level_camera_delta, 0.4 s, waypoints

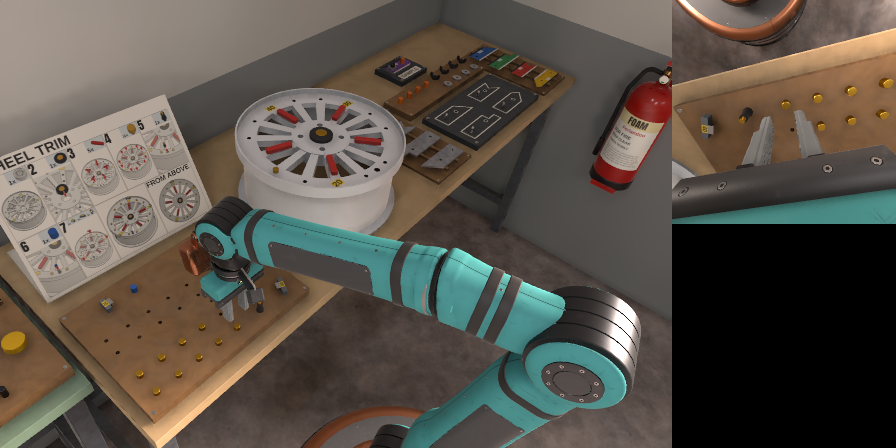R -126 860 629, 1 100 1, -65 1 -76, 28. Base. Camera 919, 6 70 71, 100 -8 0

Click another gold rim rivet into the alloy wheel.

R501545496500500501500 B500500500
